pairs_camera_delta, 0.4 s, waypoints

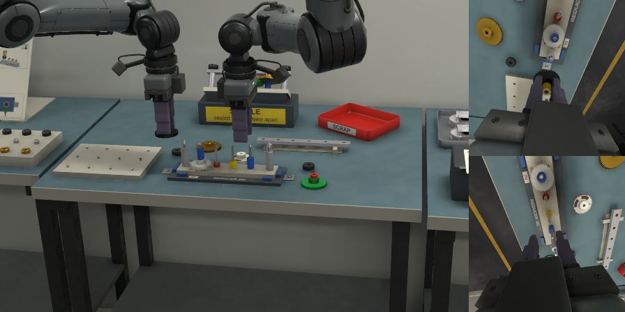R 17 -49 1614, 4 92 39, 21 -39 89, 34. L -146 -64 1657, 4 92 39, -21 39 -90, 18. Base. Camera 693, -4 -92 -39

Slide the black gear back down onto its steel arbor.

R: position x=+113 y=+29 z=-26 rotation rx=-0.1 ry=+0.1 rz=-0.1 | L: position x=+92 y=+13 z=-16 rotation rx=+0.1 ry=+0.0 rz=+0.0 grip=-18 | base forward=+0 left=+0 turn_left=+0.0
